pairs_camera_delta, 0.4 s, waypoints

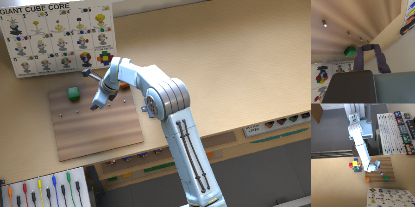R -226 -5 1333, -55 57 61, -16 64 -75, 23. Base. Camera 1336, 6 -40 -92

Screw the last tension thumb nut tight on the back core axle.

position x=+87 y=-60 z=-9 rotation rx=-11.5 ry=+27.4 rz=+7.4 grip=-12 | base forward=+0 left=+0 turn_left=+0.0
